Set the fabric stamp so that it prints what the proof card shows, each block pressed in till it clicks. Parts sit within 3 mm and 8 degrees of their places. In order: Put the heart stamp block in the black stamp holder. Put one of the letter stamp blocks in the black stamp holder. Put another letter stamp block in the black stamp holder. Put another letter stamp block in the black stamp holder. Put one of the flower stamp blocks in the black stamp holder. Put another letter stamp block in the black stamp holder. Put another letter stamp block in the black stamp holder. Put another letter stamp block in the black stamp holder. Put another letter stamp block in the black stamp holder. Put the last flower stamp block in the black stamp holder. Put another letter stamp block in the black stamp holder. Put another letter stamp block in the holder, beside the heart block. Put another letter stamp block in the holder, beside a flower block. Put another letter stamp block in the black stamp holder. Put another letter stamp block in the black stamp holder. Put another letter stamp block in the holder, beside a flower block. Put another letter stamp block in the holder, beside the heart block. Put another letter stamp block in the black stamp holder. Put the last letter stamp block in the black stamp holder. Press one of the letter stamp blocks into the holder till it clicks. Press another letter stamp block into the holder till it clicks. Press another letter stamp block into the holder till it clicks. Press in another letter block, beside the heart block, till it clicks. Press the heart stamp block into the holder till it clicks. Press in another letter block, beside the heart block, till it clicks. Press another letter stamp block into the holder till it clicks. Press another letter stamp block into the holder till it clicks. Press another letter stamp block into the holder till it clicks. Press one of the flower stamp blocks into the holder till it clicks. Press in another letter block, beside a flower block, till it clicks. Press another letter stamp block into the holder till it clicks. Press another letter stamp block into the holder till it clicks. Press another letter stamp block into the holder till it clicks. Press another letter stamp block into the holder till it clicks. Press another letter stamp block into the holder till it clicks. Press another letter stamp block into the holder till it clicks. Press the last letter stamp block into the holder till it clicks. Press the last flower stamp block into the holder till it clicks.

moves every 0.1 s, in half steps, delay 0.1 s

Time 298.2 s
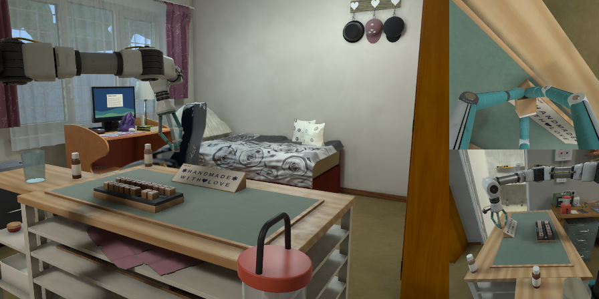C510 R447563644523597489591475468020t500494700i506504700m468518702e438481562

R393498488506522491500
R421504490504516495500
R451504493
hold
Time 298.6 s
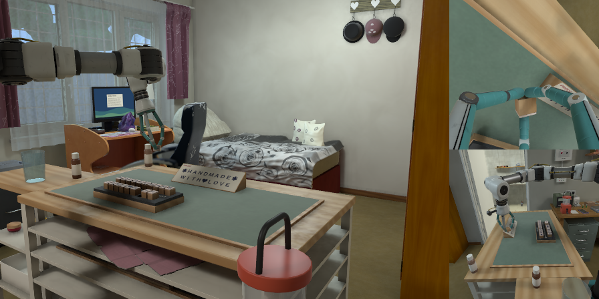C510 R429562642528595490584470454020t500494700i506504700m468518702e437480565

hold
hold
hold
hold
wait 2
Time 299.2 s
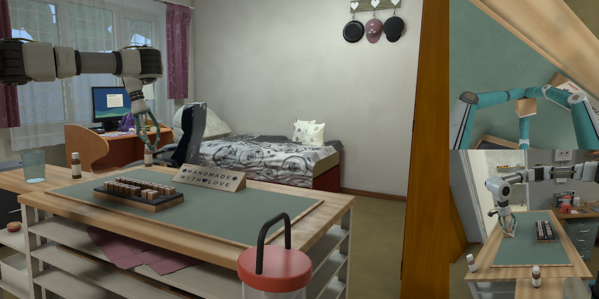C510 R426563642528595489583471452020t500494700i506504700m468518702e436480565

R502498499
R503498500
hold
hold
hold
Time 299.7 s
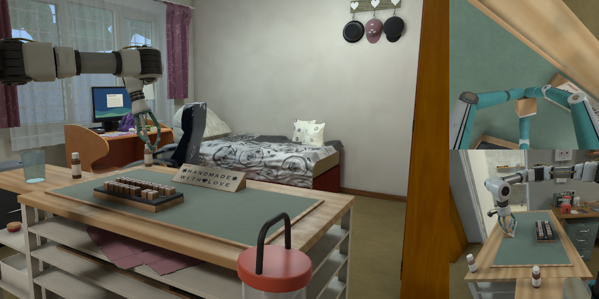C510 R427563642528595489583471452020t500494700i506504700m468518702e436480566

hold
B500501493
B499504479
B498507460
B497510445
